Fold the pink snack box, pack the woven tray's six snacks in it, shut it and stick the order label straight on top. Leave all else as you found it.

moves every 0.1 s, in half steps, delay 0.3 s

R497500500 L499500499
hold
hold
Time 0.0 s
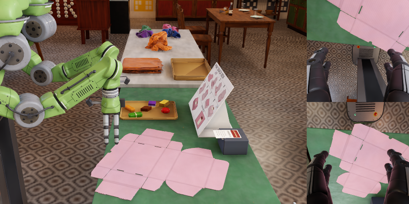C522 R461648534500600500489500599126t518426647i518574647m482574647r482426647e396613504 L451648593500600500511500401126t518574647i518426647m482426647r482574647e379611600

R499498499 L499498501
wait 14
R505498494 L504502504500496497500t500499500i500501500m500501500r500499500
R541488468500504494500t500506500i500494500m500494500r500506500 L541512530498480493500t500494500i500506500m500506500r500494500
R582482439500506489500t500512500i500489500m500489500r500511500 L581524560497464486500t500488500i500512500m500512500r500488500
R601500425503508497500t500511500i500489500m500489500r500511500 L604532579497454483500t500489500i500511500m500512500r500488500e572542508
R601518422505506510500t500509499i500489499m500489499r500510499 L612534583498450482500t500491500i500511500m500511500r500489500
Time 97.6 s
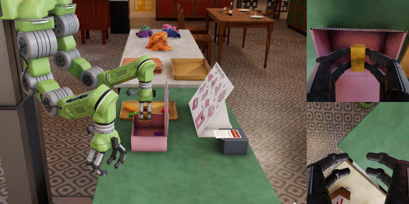C522 R463656483500600500563500578034t518475631i518525630m482525631r482475631e412618536 L490667609500600500497500600026t519521646i518479646m482479646r482521646e423630640

hold
L499536501e494512503
L499574501
L497594503
L499586501
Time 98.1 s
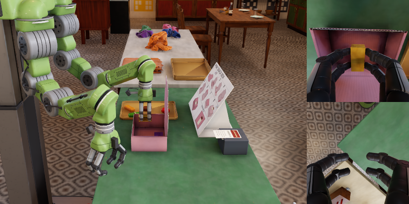C522 R463657483500600500563500578034t518475631i518525630m482525631r482475631e412618536 L490669609500600500497500600026t519521646i518479646m482479646r482521646e423630641

L497568503
L499542501
L499522501
L496512502
hold
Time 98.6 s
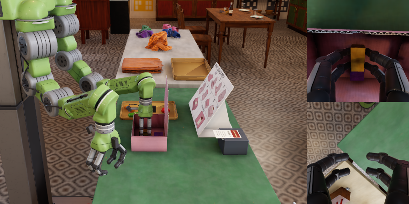C522 R463657483500600500563500578034t518475631i518525630m482525631r482475631e412618536 L490689609500600500497500600026t519521646i518479646m482479646r482521646e421638642

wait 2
Lt500498499i500503499m500502499r500498499
Lt500501500i500501500m500501500r500499500
Li500499500m500499500r500501500
Lt500502500i500498500m500498500r500502500
Lt500502500i500497500m500497500r500502500
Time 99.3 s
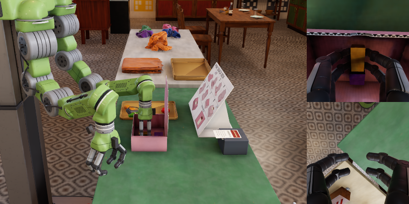C522 R463657483500600500563500578034t518475631i518525630m482525631r482475631e412618536 L490690609500600500497500600027t519521646i518478646m482478646r482521646e420639642

Lt500503500i500497500m500497500r500503500
Lt500508500i500492500m500492500r500508500
hold
L499500501
Lt500502500r500503500
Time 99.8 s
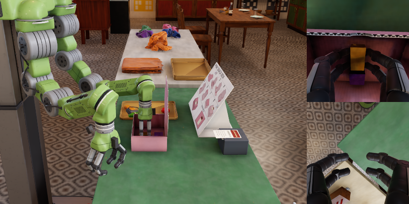C522 R463657483500600500563500578034t518475631i518525630m482525631r482475631e412618536 L489690609500600500497500600037t519526646i518474646m482474646r482526646e420639642

hold
hold
L499494501
L499490501
L499462501
L499416501
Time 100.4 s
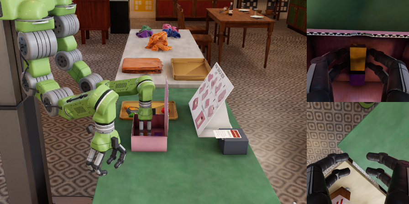C522 R463657483500600500563500578034t518475631i518525630m482525631r482475631e412618536 L490690609500600500497500600047t519531646i518468646m482468646r482532646e420639642

L499394516
L498406537497494500500
L501438569493488502500
Re501502499 L508470603490482502500e489482544
L508492626489478500500e485496549
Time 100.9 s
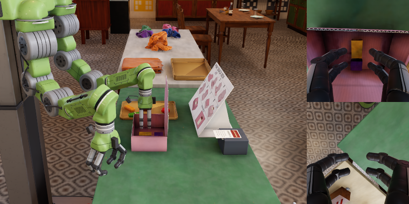C522 R463657483500600500563500578034t518475631i518525630m482525631r482475631e412618536 L490672612501600499496501600047t519531646i518468646m482468646r482532646e421633642

L506500631487478499500e482504549
L501502630489478498500e483510544
L498498630490478496500e486506544
L483502621491478497500e477508539
L464508606491482497500e464512529
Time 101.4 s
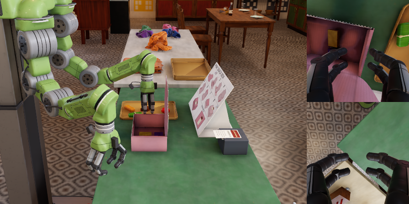C522 R463656483500600500563500578034t518475631i518525630m482525631r482475631e412618536 L492668642503599488478512597047t519531646i518468646m482468646r482532646e417632655

L435518581494484497500e440518517
L406530557496488499500e412524500
L412528532497492500500e419518493
L449514513e457508493
Le490500499
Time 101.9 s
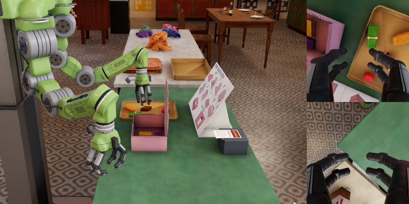C522 R463656484500600500563500578034t518475631i518525630m482525631r482475631e412618536 L480672666508598481464520591047t519531646i518468646m482468646r482532646e404636661

hold
hold
hold
L497534500t500498500i500502500m500502500r500498500
L496566499t500497500i500505500m500504500r500496500
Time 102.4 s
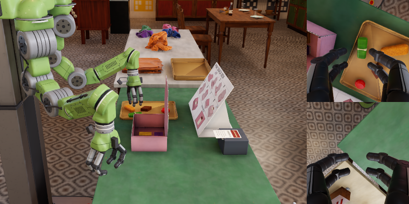C522 R463657483500600500563500578034t518475631i518525630m482525631r482475631e412618536 L474674667508598481462520590047t519531646i518468646m482468646r482532646e398637660

L496574499t500499500i500502500m500501500r500499500
L499556501t500498500i500504500m500504500r500497500
L499538501t500501500i500499500m500499500r500501500
L499522501r500501500
L497512500r500501500
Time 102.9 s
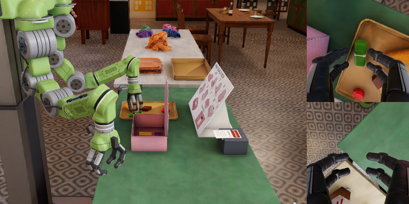C522 R463656483500600500563500578034t518475631i518525630m482525631r482475631e412618536 L473687667507598481462520590042t519529646i518472646m482471646r482529646e396643659

L497506500r500501500
Li500499500r500500501
hold
hold
Lt500496500i500505500m500504500r500495500
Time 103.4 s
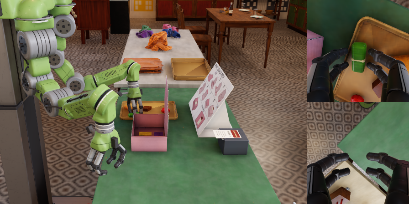C522 R463656483500600500563500578034t518475631i518525630m482525631r482475631e412618536 L473690667508598481462520590044t519530646i518470646m482470646r482530647e396644659

hold
Lt500496500m500504500r500495500
Lt500496500i500501500m500504500r500495500
Lt500496500i500499500m500504500r500495500
Lt500496500m500504500r500495500
Lt500501500m500504500r500498500
Lt500498499i500505499m500504499r500496499
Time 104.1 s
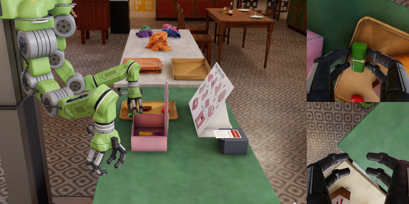C522 R463656483500600500563500578034t518475631i518525630m482525631r482475631e412618536 L473690667508598481462520590035t519525646i518474647m482475646r482524647e396644659

Lt500496499i500507499m500505499r500494498
Lt500496499
hold
Lm500505498
hold
hold
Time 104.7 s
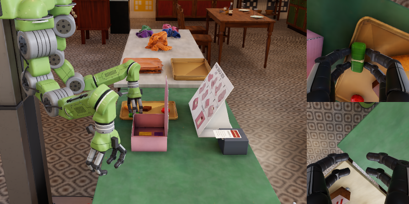C522 R463656483500600500563500578034t518475631i518525630m482525631r482475631e412618536 L473690667508598481462520590029t519523646i518477646m482477646r482521646e396644659

Lm500504499
hold
hold
hold
hold
L497496503
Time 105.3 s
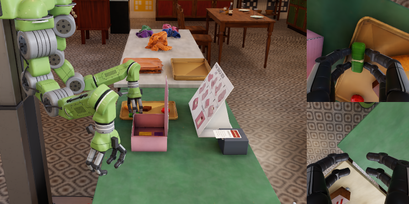C522 R463656483500600500563500578034t518475631i518525630m482525631r482475631e412618536 L473690667508598481462520590028t519522646i518478646m482478646r482521646e396644659

L497494503
L499490501
L499484499
L503470500
L524434503
L548404504500504500500
L573404484503520500500
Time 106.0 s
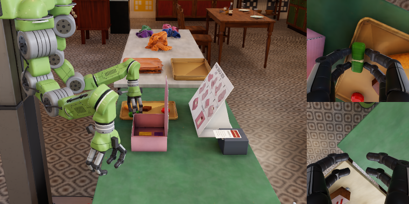C522 R463656483500600500563500578034t518475631i518525630m482525631r482475631e412618536 L474687667508598481462520590028t519522646i518478646m482478646r482521646e396643659

L581428455504540501500
L563456422504562501500
L535478401507576501500r500496499
L513492389508580497500
L505496389508580497500
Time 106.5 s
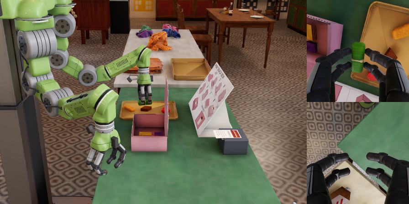C522 R463656484500600500563500578034t518475631i518525630m482525631r482475631e412618536 L490668659502598483487518598028t519522646i518478646m482478646r482521646e416631661

L502498390507582496500
L505498392507582496500
L504498394505580494500
L502498392504580493500
L502498390503582491500
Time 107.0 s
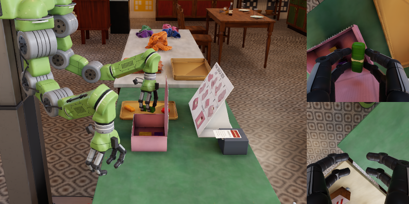C522 R463656483500600500563500578034t518475631i518525630m482525631r482475631e412618536 L492667630494600493556509582028t519522646i518478646m482478646r482521646e423625650

L502498390503582491500
L501498391501580493500
L501498400500574492500
L501498438498548493500
L499498477
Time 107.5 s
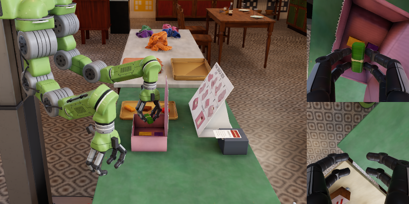C522 R463657483500600500563500578034t518475631i518525630m482525631r482475631e412618536 L493667602497600500597503524028t519522646i518478646m482478646r482521646e428620636

Li500502499
hold
L499500504499500499500
hold
L499518501
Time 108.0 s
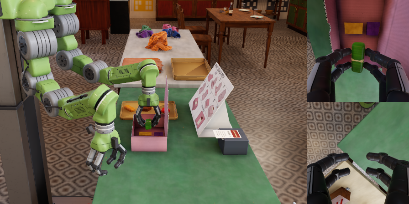C522 R463656483500600500563500578034t518475631i518525630m482525631r482475631e412618536 L494667593500600500600500503028t519522646i518478646m482478646r482521646e429619633

L499552501
L499580504
L499590504m500503500
L500576503
L499554501
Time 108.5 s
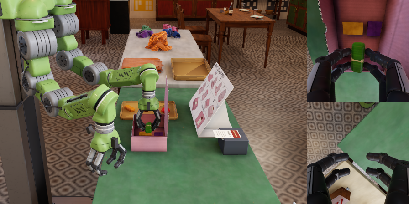C522 R463657483500600500563500578034t518475631i518525630m482525631r482475631e412618536 L494677593500600500600500502028t519522646i518478645m482478646r482521646e428624633

L496530502m500504499
L496516502
L499506501
hold
hold
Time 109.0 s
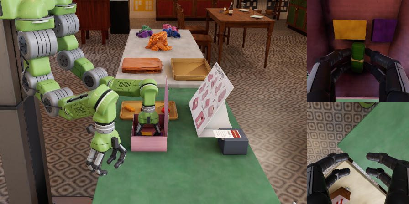C522 R463657483500600500563500578034t518475631i518525630m482525631r482475631e412618536 L494690594500600500600500503028t519522646i518478645m482478646r482520646e427629634

hold
hold
hold
L497498503
Le504478498
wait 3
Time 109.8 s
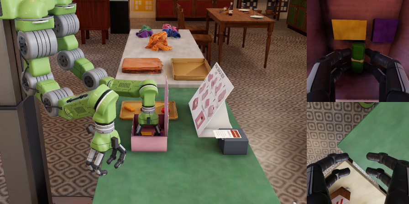C522 R463657483500600500563500578034t518475631i518525630m482525631r482475631e412618536 L494690594501600500600499503028t519522646i518478645m482478646r482520646e427628634

Lt500499500i500501500m500502500r500498500
Lt500499500i500501500m500501500r500499500
Lt500501500i500499500m500499500r500501500
Lt500502500i500498500m500498500r500502500
Lt500503500i500497500m500497500r500503500
Lt500503500i500497500m500497500r500503500
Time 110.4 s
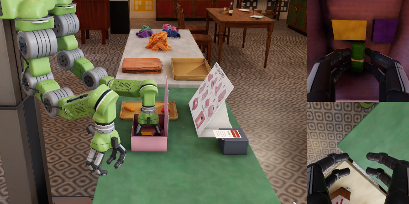C522 R463657483500600500563500578034t518475631i518525630m482525631r482475631e412618536 L494690594500600500600500503029t519522646i518478646m482477646r482521647e427628634

Lt500507500i500492500m500493500r500509500
Lt500507500i500493501m500493500
Li500494501r500507500
hold
hold
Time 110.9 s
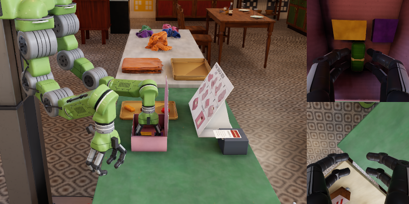C522 R463657483500600500563500578034t518475631i518525630m482525631r482475631e412618536 L494690594500600500600500503043t519530646i518471646m482470646r482529647e427628634

hold
L497494503
L497490503
L499460501
L499410501
L495390517500494500500
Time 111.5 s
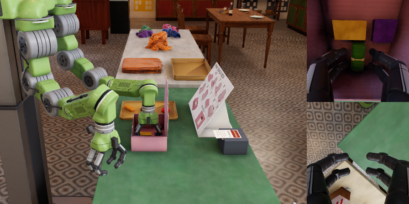C522 R463657483500600500563500578034t518475631i518525630m482525631r482475631e412618536 L494689594501600500600499502048t519532646i518468647m482468646r482532647e427628634

L489408547501486501500
L481446584500474503500
L477474615500464503500
L482494634501456501500
L500498637501454501500
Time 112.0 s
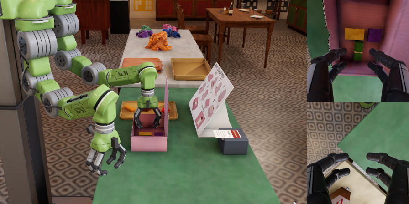C522 R463657483500600500563500578034t518475631i518525630m482525631r482475631e412618536 L492669602501600500599499512048t519532646i518468647m482468646r482532647e425623638

L509500637501454501500
L506500637501454501500
L471500618501462501500
L419498583501474501500
L380496558503484500500
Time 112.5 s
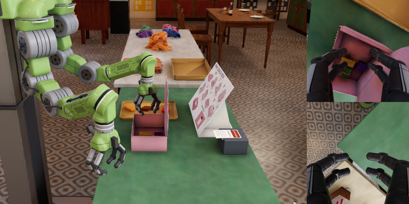C522 R463657483500600500563500578034t518475631i518525630m482525631r482475631e412618536 L491668636501600499587500549048t519532646i518468647m482468646r482532647e418625651

L366494550503488500500
L394494537503492503500
L445498520502496504500
hold
hold
